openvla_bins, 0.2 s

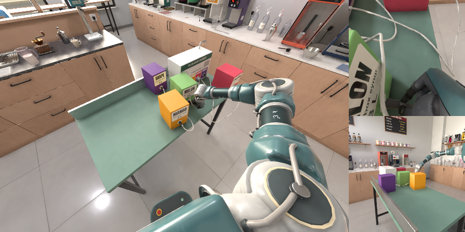R 133 -91 865, -55 25 80, 83 6 55, 0, tips 14 38 124, 17 55 126, 6 44 66, -9 40 58, -21 40 53. Base. Camera 690, 0 -61 -80

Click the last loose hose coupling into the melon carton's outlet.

123 124 128 128 128 128 0 128 127 129 128 129 130 128 128 127 128 128 127 128 129 127 128 128 128
